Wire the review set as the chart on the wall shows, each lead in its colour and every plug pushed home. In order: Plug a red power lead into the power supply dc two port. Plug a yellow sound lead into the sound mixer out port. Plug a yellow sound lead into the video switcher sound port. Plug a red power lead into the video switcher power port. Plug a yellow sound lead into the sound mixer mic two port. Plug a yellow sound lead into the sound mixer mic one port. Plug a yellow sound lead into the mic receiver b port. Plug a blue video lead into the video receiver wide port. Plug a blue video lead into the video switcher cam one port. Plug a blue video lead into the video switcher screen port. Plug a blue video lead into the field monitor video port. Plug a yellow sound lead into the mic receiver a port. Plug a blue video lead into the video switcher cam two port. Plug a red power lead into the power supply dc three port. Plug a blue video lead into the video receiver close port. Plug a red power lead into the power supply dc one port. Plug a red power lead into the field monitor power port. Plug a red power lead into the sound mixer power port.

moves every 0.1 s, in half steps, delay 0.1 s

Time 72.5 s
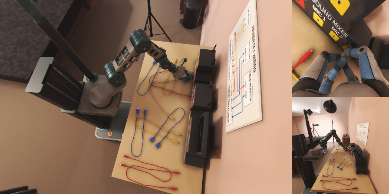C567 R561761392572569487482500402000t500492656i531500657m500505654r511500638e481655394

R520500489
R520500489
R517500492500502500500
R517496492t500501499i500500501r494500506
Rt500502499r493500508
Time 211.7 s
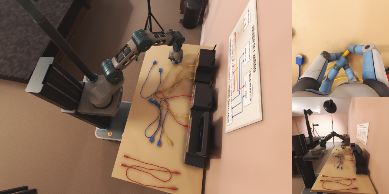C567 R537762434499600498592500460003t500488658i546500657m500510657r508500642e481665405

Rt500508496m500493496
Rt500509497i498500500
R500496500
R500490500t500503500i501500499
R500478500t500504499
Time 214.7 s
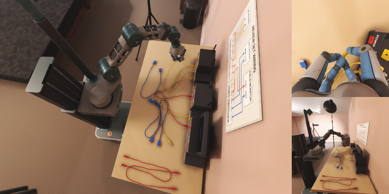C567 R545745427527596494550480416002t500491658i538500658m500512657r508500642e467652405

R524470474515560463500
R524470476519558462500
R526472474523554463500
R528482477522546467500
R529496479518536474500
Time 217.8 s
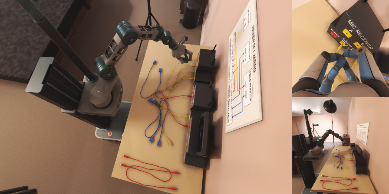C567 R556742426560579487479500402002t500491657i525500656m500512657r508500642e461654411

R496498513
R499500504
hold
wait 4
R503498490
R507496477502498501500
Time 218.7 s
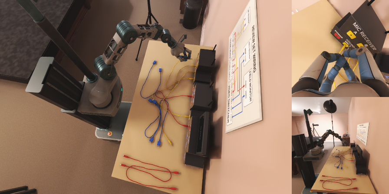C567 R556742427560579487479500402002t500491657i525500656m500512657r508500642e461654412

R514494460
R518492453502496501500
R514494458
R510494472
R504498485500498500500
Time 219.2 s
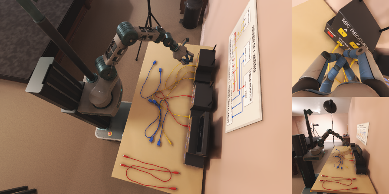C567 R559740418560579489481501402002t500491657i525500656m500512657r508500642e463651405

hold
hold
hold
hold
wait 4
R502500499499500498500
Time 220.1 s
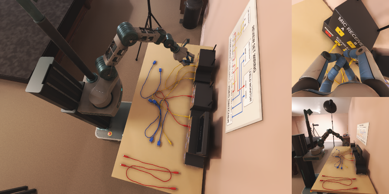C567 R560740417561579489482501402002t500491657i525500656m500512657r508500642e463651405

R507502498
R509504496499502496500
R512502495499502496500
R509502498
R507500498499500498500
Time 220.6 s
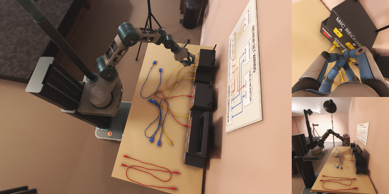C567 R562741416563577488481500402002t500491657i525500656m500512657r508500642e464652405

R504500499
hold
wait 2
R501500498
R503502497502498501500
R505502497
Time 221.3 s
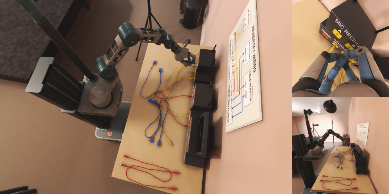C567 R563741416563576488481500402002t500491657i525500656m500512657r508500642e465653405

R505500497
R506500500
R506500500
hold
R502498499t500501500i506500502
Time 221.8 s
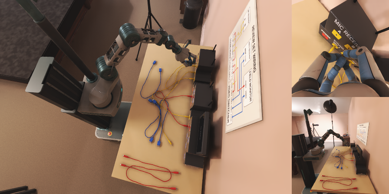C567 R564741416563577489482500402002t500492657i525500656m500512657r508500642e466653405

Rt500501499i508500502
Rt500502498i508500502
Rt500505497i503500501
Rt500507496i499500500
R498500499499500496500t500509495
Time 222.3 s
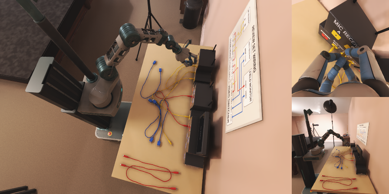C567 R564741416563577489482500402002t500490657i532500658m500511657r508500642e466653405

R498500499496500491500t500511495
R500502500496500484500t500512494
R500502500497500482500t500513494
R502500499498500487500t500513493
R504500499
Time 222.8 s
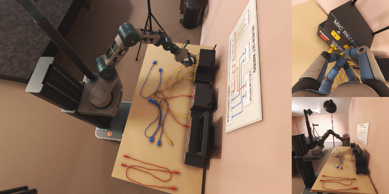C567 R564741415571569487482500402001t500492657i531500658m500512657r508500642e464654407

hold
hold
hold
R505498497
R509500496
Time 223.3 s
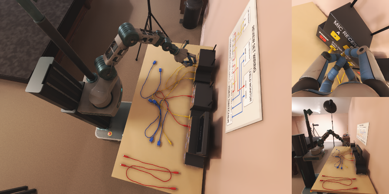C567 R565741415572568487482500402001t500492657i531500658m500512657r509500641e464654407

R514500494
R516498494
R516498494
R519498493
R520498489
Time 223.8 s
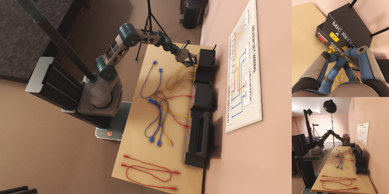C567 R566741415571569487482500402001t500493657i531500658m500512657r509500641e465655407

R520498487t500499500
R521498485
R518502489
R517500492t500503498
Rt500506497
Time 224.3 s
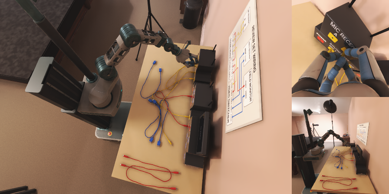C567 R568741414571569487482500402002t500489658i531500658m500510656r508500642e466655406

R519498493t500508496
Rt500504499r498500502
R517496492t500506499r497500504
Rt500508498r495500505
Rt500510496r494500506
Rt500511494r493500506
Rt500491499m500507500r492500506
Rr491500506
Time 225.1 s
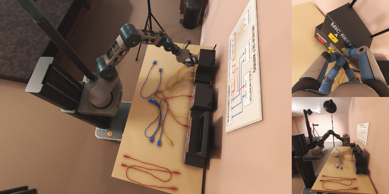C567 R568741415571569487482500402004t500489658i530500658m500512656r508500643e466655406

R517498492t500491499m500507500r490500506
Rt500490500i508500503m500507500r493500504
Rt500496501i514500504m500503500r495500503
Rt500500502i516500505m500501500r497500502
Ri516500504m500499500r500500501
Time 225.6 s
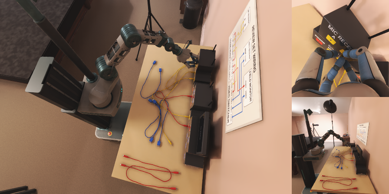C567 R569740414572568487482500402024t500478658i525500655m500520656r505500644e467655406

Rr501500501
Ri516500504m500499500r503500500
Ri516500504r503500499
Ri516500504r503500499
Rr500500499
Rr499500500
Ri508500503
R503500497r498500501
R494496498
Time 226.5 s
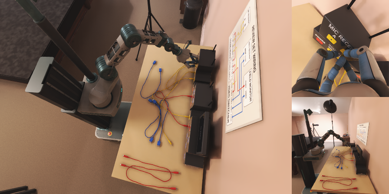C567 R569741414572568487482500402021t500480659i527500655m500519656r508500643e467655406

R479488502r499500500
R465478500i508500503e465480500
R450474494503502503500i503500501
R440474476507504506500t500500499i498500500
R435476450509508511500i496500499m500501501
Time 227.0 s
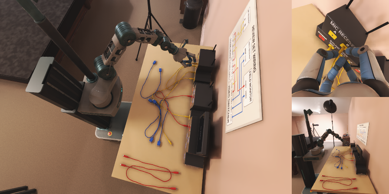C567 R559736412571569487481502402021t500480659i534500658m500519656r507500643e458649404

R435484423512512516500
R437492400515514519500
R440498385517516522500
R442500379517518522500
R441500381517518522500
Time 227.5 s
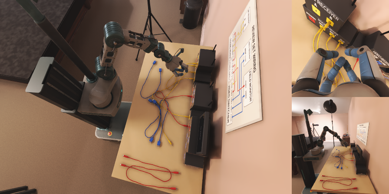C567 R542733387558581489467511406022t500480658i531500658m500520657r507500643e447637389

R439500380516518523500
R440500378516518523500
R442502379514518523500
R441502381514520523500
R439500380514520523500
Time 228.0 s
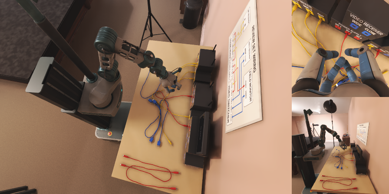C567 R526734356540591492450515415022t500480658i531500658m500520657r507500643e443632376

R440500378512520522500
R440502378512520522500
R442502379510520524500
R442500379510520524500
R441500381508522523500e529510444
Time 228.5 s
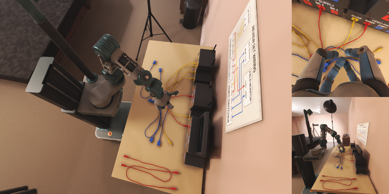C567 R510734325521598496433512427022t500480658i531500658m500520657r507500643e447632363

R441502381508522523500e530514440
R443502388506520523500
R451502398505518520500
R460500415504516516500
R471500442501510511500
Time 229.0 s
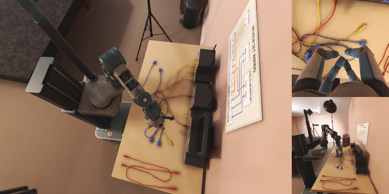C567 R496734298503600500420502440022t500480658i531500658m500520657r507500643e454635347

R483500466500506508500
R492500485
hold
hold
hold
hold
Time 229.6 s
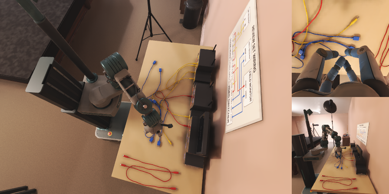C567 R493734293499600500418500442022t500480658i531500658m500520657r507500643e455636344

hold
R499500502
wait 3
Rt500505499i504500499m500496500
hold
Rt500503500i505500500
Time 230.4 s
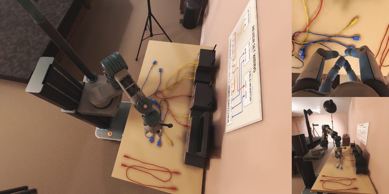C567 R493734294499600500418499442018t500482657i533500657m500519657r507500643e455636344

Ri506500500m500498500
Ri506500500
Ri506500500
Ri507500501
Ri507500501
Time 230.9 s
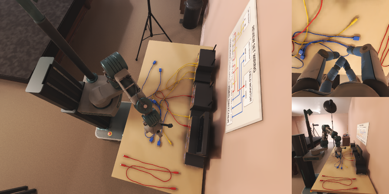C567 R493734294499600500418500442013t500484658i541500657m500516657r507500643e455636344

hold
Ri503500500
hold
hold
R504506495500508500500
R506514485502520499500
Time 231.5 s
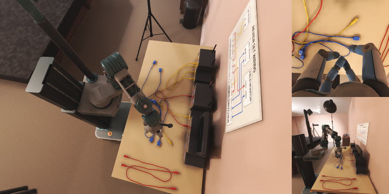C567 R493734294499600500418500443013t500484658i547500658m500516657r507500643e455636344

R512524474504534499500
R518532466504548499500
R523540457506560500500
R525544451506568500500
R524544453506566502500
